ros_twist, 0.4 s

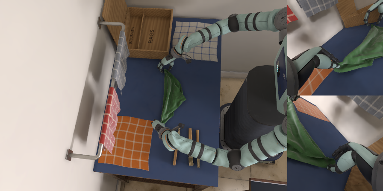R 603 -143 24, 8 18 -98, 93 34 14, 29, tips 12 18 104, 18 61 105, 3 60 105. L 605 177 37, -3 -37 -93, -90 42 -14, 0, tips 12 -38 105, 18 -43 106, 2 -40 106. Base. Camera 519 560 1364, 13 -37 -92, -99 -12 -9

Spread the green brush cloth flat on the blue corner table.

right_twist: {linear: {x: 0.000, y: -0.003, z: 0.009}, angular: {x: -0.01, y: 0.00, z: 0.00}}
right_gripper: {position: 0.030}
right_thumb: {thumb_x: 0.000, thumb_y: 0.000, thumb_z: 0.000}
right_index: {index_x: 0.000, index_y: 0.000, index_z: 0.000}
right_middle: {middle_x: 0.000, middle_y: 0.000, middle_z: 0.000}
left_twist: {linear: {x: 0.000, y: 0.000, z: 0.000}, angular: {x: 0.00, y: 0.00, z: 0.00}}
left_gripper: {position: 0.000}
left_thumb: {thumb_x: 0.000, thumb_y: 0.000, thumb_z: 0.000}
left_index: {index_x: 0.000, index_y: 0.000, index_z: 0.000}
left_middle: {middle_x: 0.000, middle_y: 0.000, middle_z: 0.000}
cmd_vel: {linear: {x: 0.000, y: 0.000}, angular: {z: 0.000}}
